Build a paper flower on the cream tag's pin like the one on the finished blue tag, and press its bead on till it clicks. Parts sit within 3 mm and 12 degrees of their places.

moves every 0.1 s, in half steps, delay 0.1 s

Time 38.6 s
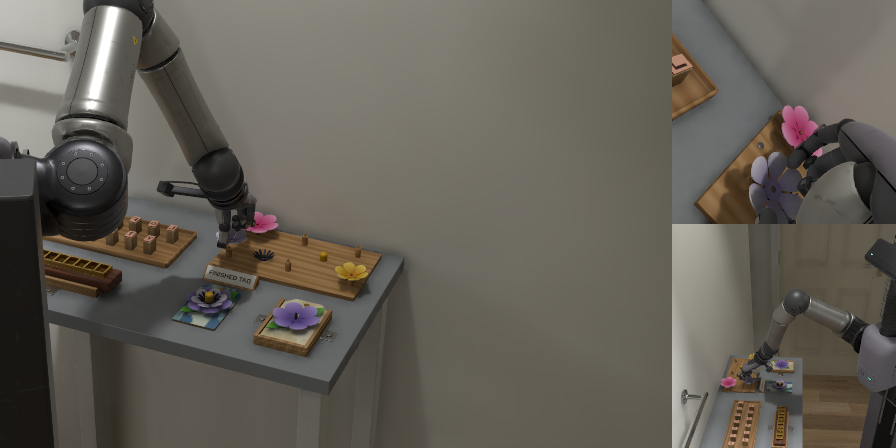C528 R471723648500600500527500596024t513514590i513565591m506537558r492534552e436615609

R561498400500472500500
R565498391500470500500
R568500388500470500500
R568502386498470501500
R566506388498472501500
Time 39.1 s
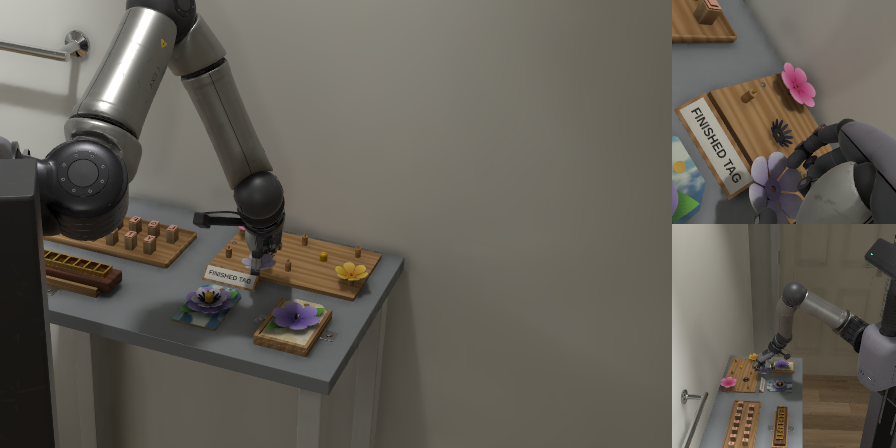C528 R486723625500600500505500600024t513514590i513565591m506537558r492534552e454614606

R564508393500472500500
R557510405500472500500
R547510423500470500500
R534508443498472501500
R522504461499476498500
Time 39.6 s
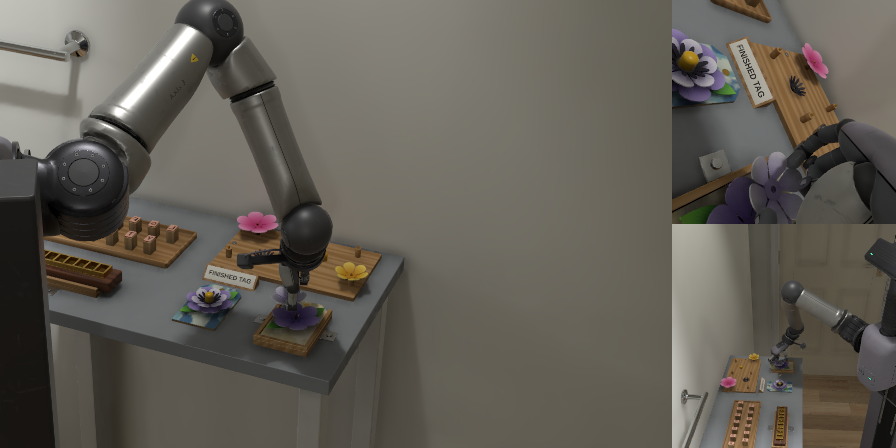C528 R497725607500600500485500599024t513514590i513565591m506537558r492534552e468620603

R513502478
hold
hold
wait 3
R498500499
R498504499
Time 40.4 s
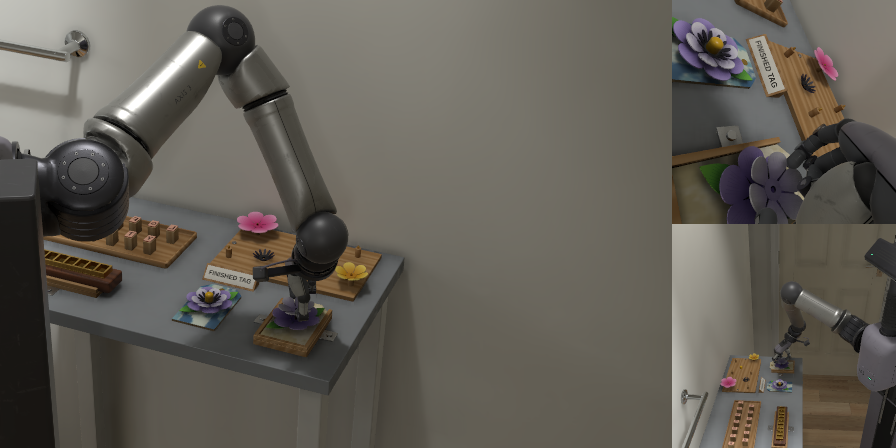C528 R499726604501600500479500598024t513514590i513565591m506537558r492534552e470622603

R498506499
R498510499
R498510501
R498512501
R499510498
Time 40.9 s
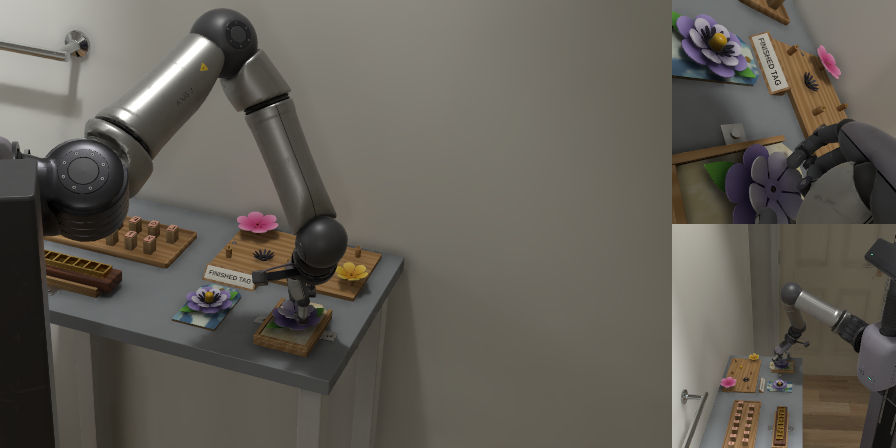C528 R499728604500600500479500598024t513514590i513565591m506537558r492534552e471623602

R499508498
hold
R498502499
hold
hold
hold
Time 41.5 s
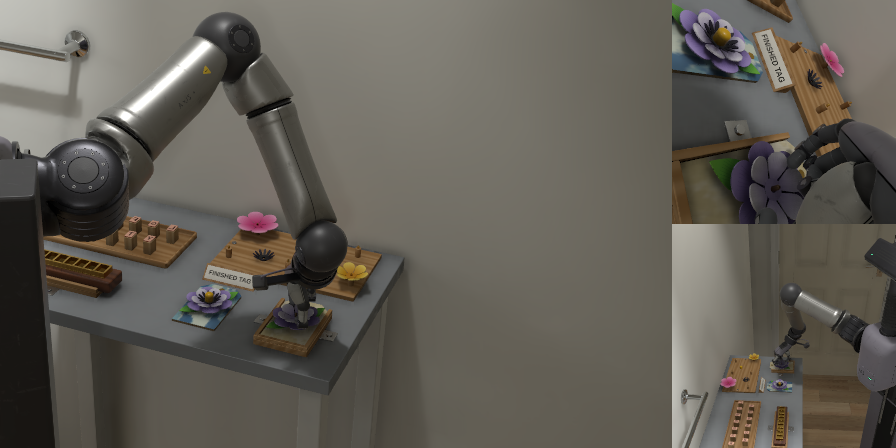C528 R499729604501600500479500598024t513514590i513565591m506537558r492534552e472624602

R498496501t500501500i500498500r500500499
Rt500498501i500501501m500500502r500500501
R498494501t500495502i500504502m500500504r500500503
R498492499t499494502i499506502m500500504r500500504
R499486498
R499482498
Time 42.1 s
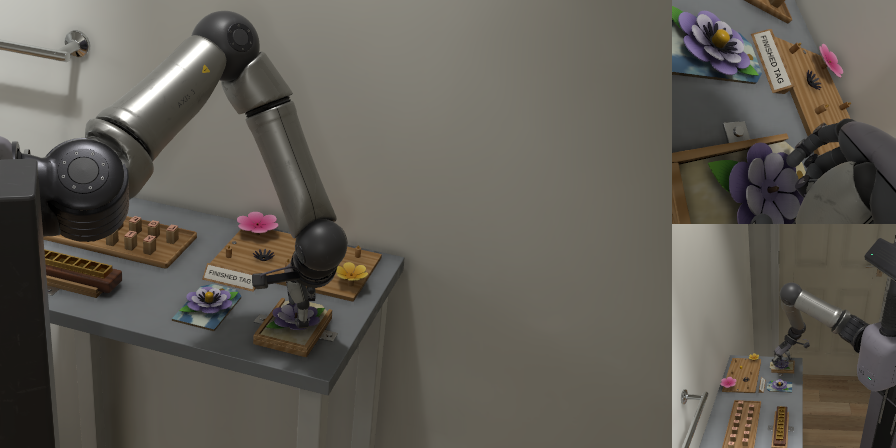C528 R499729604500600500479500598031t513509592i513570593m506537562r492534555e471624602

R498474501
R498470501
R498470501
R498472501
R498482499
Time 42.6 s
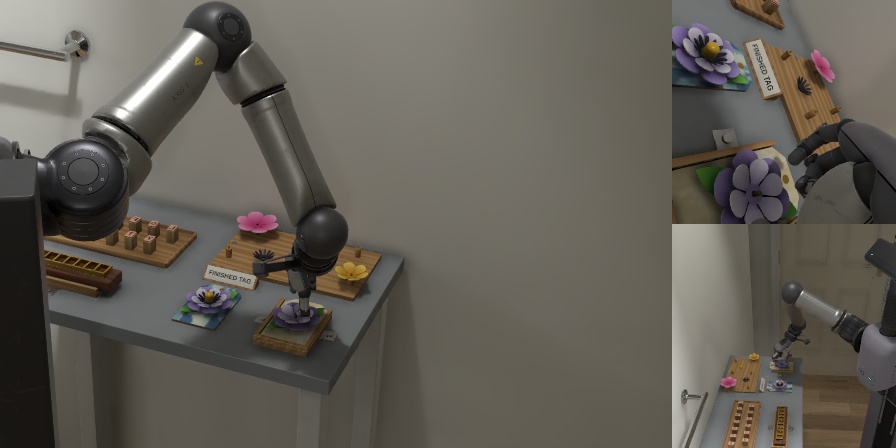C528 R499723604501600500479500598033t512508593i512571594m505537562r492534555e469621603

hold
hold
hold
R493498519500508500500t501502498i501497498
R485496537500516500500t501506499i501494499r500500499
R477496565500524500500t500502498i500498498r500499500
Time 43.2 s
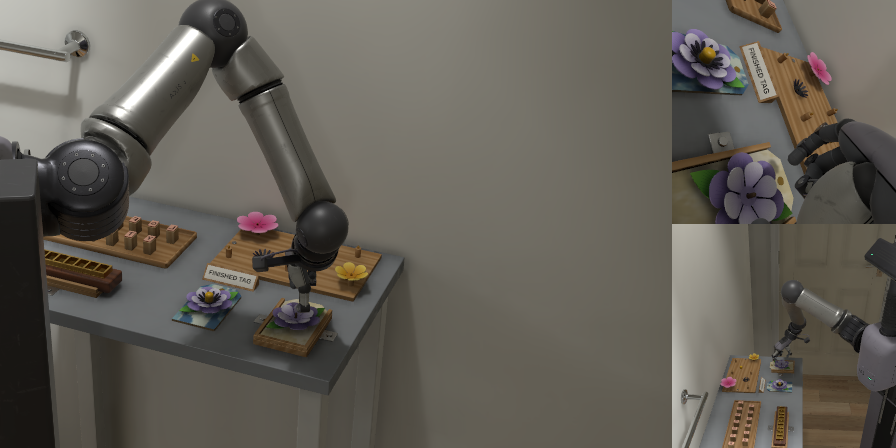C528 R499722605500600500479500598033t513508592i512571593m505537562r492534555e467619603

R468496588500528500500t500507499i501494499m500500499r500500499
R462498608500532500500t500499499i500501499m500500501r500500501
R458498624500534500500t500498500
R454498631500534500500m500500501
R452500634500534500500
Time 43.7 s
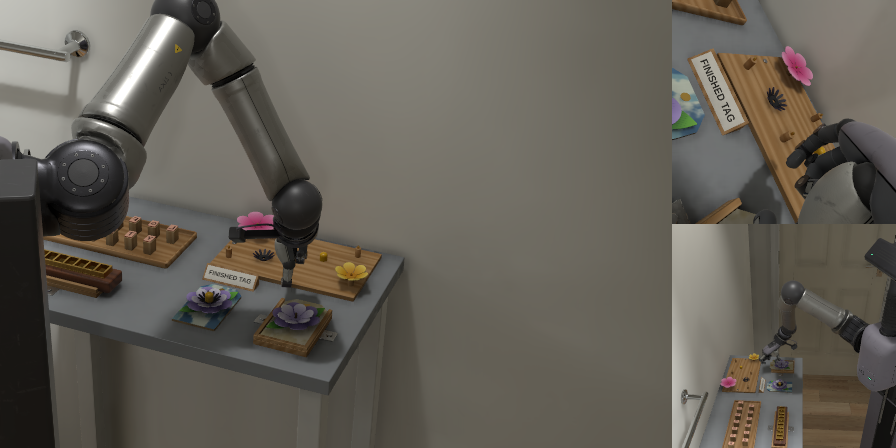C528 R493722623500600500499500600027t513512591i513567591m505537563r492534556e457616605

R455502623501534502500i500501500
R461502606502534501500
R469502581502530499500
R477502560502526499500
R485500535500518500500
